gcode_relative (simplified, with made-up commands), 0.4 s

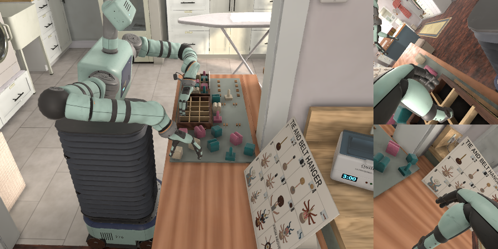R 416 -417 145, 0 0 -100, 100 0 0, 81, tips 13 -10 103, 18 89 104, 3 90 105. L 376 -12 72, 0 -1 -100, 15 99 -1, 49, tips 13 -8 104, 18 -70 105, 4 -71 105. Base. Camera 504 -1246 849, -8 82 -57, 100 8 -3

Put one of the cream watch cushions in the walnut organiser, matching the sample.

T1 G91 G1 X-0.3 Y-1.4 Z-0.5
T2 G91 G1 X-0.2 Y-1.6 Z0.0 A0.0 B0.0 C0.0 S49.0
M100 (base) -4.7 -117.3 -0.1
